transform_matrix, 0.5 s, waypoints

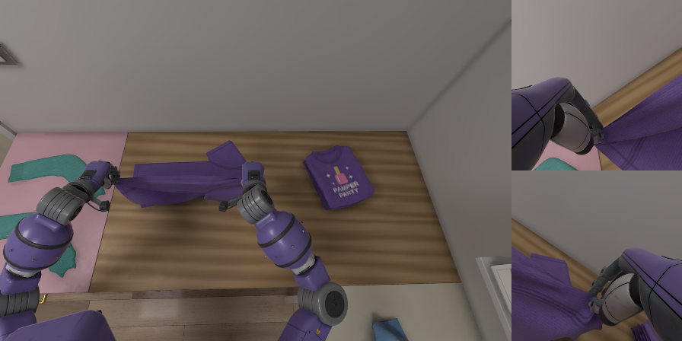R 681 -210 160, 23 0 -97, 97 0 23, 0, tips 18 49 120, 23 61 125, 4 56 123, -12 55 122. L 682 215 161, 22 0 -97, -97 0 -22, 0, tips 15 -47 121, 17 -61 126, 4 -55 125, -12 -51 122. Base. Camera 333 -205 903, 46 -3 -89, -1 -100 3
right matrix: 0.002 0.974 0.226 0.681 1.000 -0.002 -0.001 -0.210 0.000 0.226 -0.974 0.160; gripper: 0.000; thumb: 0.018 0.049 0.120; index: 0.023 0.061 0.125; middle: 0.004 0.056 0.123; ring: -0.012 0.055 0.122
left matrix: 0.001 -0.975 0.224 0.682 -1.000 -0.001 0.000 0.215 0.000 -0.224 -0.975 0.161; gripper: 0.000; thumb: 0.015 -0.047 0.121; index: 0.017 -0.061 0.126; middle: 0.004 -0.055 0.125; ring: -0.012 -0.051 0.122
base: 0.000 0.000 0.000

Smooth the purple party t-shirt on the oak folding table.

right matrix: 0.003 0.972 0.237 0.641 1.000 -0.003 0.001 -0.210 0.001 0.237 -0.972 0.122; thumb: 0.019 0.067 0.110; index: 0.019 0.041 0.117; middle: 0.004 0.050 0.120; ring: -0.012 0.054 0.122
left matrix: 0.001 -0.971 0.237 0.642 -1.000 -0.002 -0.002 0.214 0.003 -0.237 -0.971 0.122; thumb: 0.019 -0.070 0.109; index: 0.020 -0.036 0.116; middle: 0.004 -0.047 0.121; ring: -0.012 -0.052 0.122
